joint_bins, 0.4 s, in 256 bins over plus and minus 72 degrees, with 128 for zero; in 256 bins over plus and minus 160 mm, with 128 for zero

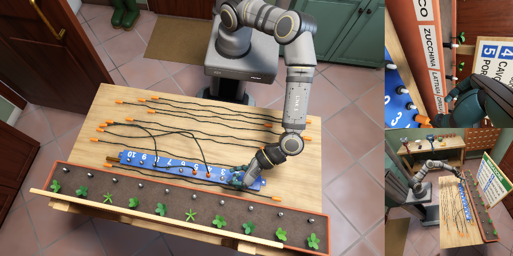R joints -48 59 -35 76 -41 48 53, 598 69 110, -7 -72 -69, 98 -16 7, 14, tips 12 20 104, 13 58 105, 5 37 62. Torso joints 581. Base. Camera 795 17 892, -40 -12 -91, -20 98 -4

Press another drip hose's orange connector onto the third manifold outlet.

129 113 132 132 138 123 133 47 128 128 128 128 128 128 128 128 128 128 128 128 128
